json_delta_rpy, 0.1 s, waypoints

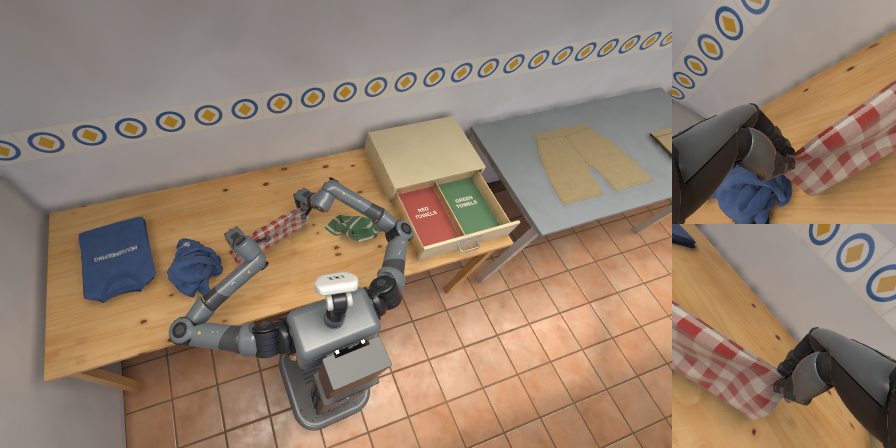R 605 -80 977, 9 3 -100, 95 29 10, 0, tips 16 35 123, 24 48 124, 6 49 125, -13 48 121. L 523 213 979, 10 3 -99, -95 -28 -11, 0, tips 16 -34 124, 24 -48 124, 6 -49 125, -13 -48 121. Base. Camera -219 205 2379, 43 -25 -87, -37 -92 8

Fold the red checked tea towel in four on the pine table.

{"right": {"position": {"x": -26.7, "y": -8.1, "z": -27.9}, "rotation": {"roll": 0.0, "pitch": 1.1, "yaw": 0.0}, "thumb": {"thumb_x": 5.3, "thumb_y": 34.0, "thumb_z": -16.9}, "index": {"index_x": -2.1, "index_y": -20.5, "index_z": -10.8}, "middle": {"middle_x": 0.0, "middle_y": -10.9, "middle_z": -6.1}, "ring": {"ring_x": 0.5, "ring_y": -0.2, "ring_z": 0.4}}, "left": {"position": {"x": -26.3, "y": -8.9, "z": -29.1}, "rotation": {"roll": 0.0, "pitch": 0.4, "yaw": 0.0}, "grip": 0.01, "thumb": {"thumb_x": 6.0, "thumb_y": -38.1, "thumb_z": -18.5}, "index": {"index_x": -2.0, "index_y": 21.0, "index_z": -11.0}, "middle": {"middle_x": 0.0, "middle_y": 12.1, "middle_z": -7.0}, "ring": {"ring_x": -0.6, "ring_y": -0.5, "ring_z": -0.1}}, "base": {"forward": 0.0, "left": 0.0, "turn_left": -0.1}}
